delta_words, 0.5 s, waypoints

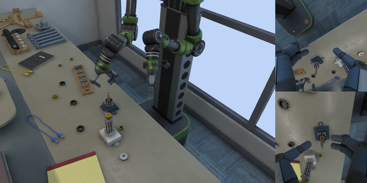R -166 708 923, -2 100 0, 82 1 57, 46, tips 0 -32 129, 12 31 131, -12 31 131. L 74 667 877, 0 100 0, -3 0 -100, 63, tips 0 40 139, 12 -40 141, -12 -40 141. Base. Camera 848, 1 63 78, 100 -1 0

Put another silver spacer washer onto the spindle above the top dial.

R left 115 down 20 away 181 cw 25 close 1t500500500i500500500m500499500 L left 174 down 40 away 96 cw 30t500500500i500500500m500500500 B500500500
